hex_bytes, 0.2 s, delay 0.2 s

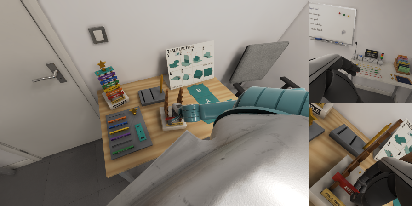R 120 591 375, 1 100 1, -14 -1 99, 6, tips 15 36 125, 21 58 125, 5 57 125. L -593 135 -139, -61 64 46, 63 4 77, 96, tips 15 12 123, 21 -106 124, 4 -106 125. Base. Head -42 51. Camera 1479, 0 77 63, 100 0 0

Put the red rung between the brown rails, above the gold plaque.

800800800800800800CC37FF7D47FF80083280180082C7FF800800800800800800000800800800800800800800800800800800800800800
